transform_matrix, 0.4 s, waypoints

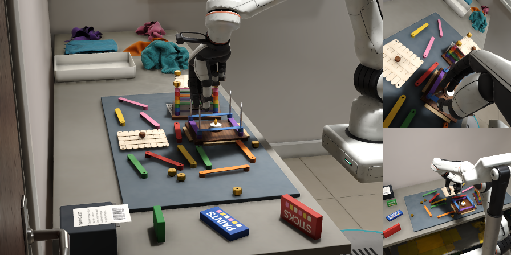R 612 38 136, -2 8 -100, 8 -99 -8, 27, tips 21 42 177, 33 91 178, 9 91 178, -14 58 91, -31 57 82. Base. Camera 981 1706 711, -18 -92 -36, -98 20 0
matrix: 0.997 0.076 -0.021 0.612 0.078 -0.994 0.078 0.038 -0.015 -0.079 -0.997 0.136; gripper: 0.027; thumb: 0.021 0.042 0.177; index: 0.033 0.091 0.178; middle: 0.009 0.091 0.178; ring: -0.014 0.058 0.091; little: -0.031 0.057 0.082
base: 0.000 0.000 0.000

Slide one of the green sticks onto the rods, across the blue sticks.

matrix: 0.867 0.498 -0.022 0.665 0.498 -0.865 0.053 0.088 0.007 -0.057 -0.998 0.146; gripper: 0.028; index: 0.034 0.091 0.178; ring: -0.014 0.057 0.094; little: -0.030 0.055 0.084
